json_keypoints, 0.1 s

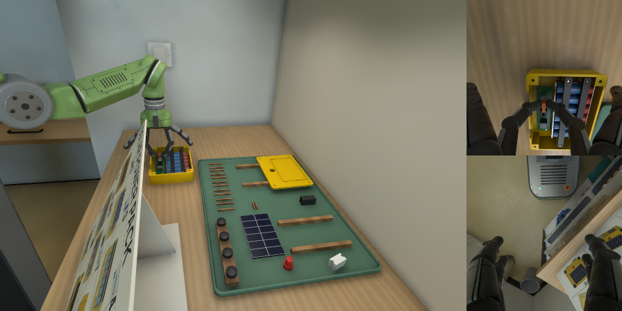R 377 -91 962, 0 0 -100, 0 100 0, 126, tips 18 -74 147, 18 74 147, -18 74 147, -18 -74 147. L 97 511 837, 0 0 -100, 62 79 0, 126, tips 18 102 129, 18 -104 128, -18 -9 146, -18 9 147. Base. Camera 726 86 1237, -53 69 -49, 78 63 5
{"right": {"points": [377.3, -91.0, 1082.2, 377.1, -164.1, 962.2, 377.2, -18.0, 962.2], "thumb": [18.4, -73.8, 146.7], "index": [18.4, 73.6, 146.7], "middle": [-18.4, 73.6, 146.7], "ring": [-18.4, -73.6, 146.7]}, "left": {"points": [97.4, 510.9, 956.8, 142.1, 568.0, 836.4, 51.8, 453.1, 837.1], "thumb": [18.5, 101.5, 129.0], "index": [18.4, -103.7, 128.2], "middle": [-18.4, -9.3, 146.4], "ring": [-18.4, 8.8, 147.0]}, "base": [0.0, 0.0, 0.000]}

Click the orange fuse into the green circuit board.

{"right": {"points": [377.2, -91.0, 1082.2, 377.1, -163.9, 962.2, 377.1, -17.8, 962.3]}, "left": {"points": [97.5, 511.0, 956.4, 142.2, 568.0, 836.0, 51.9, 453.1, 836.8], "thumb": [18.5, 93.5, 136.0], "index": [18.4, -103.7, 128.3], "middle": [-18.4, -15.3, 146.4], "ring": [-18.4, 14.8, 147.0]}, "base": [-0.1, 0.0, 0.000]}
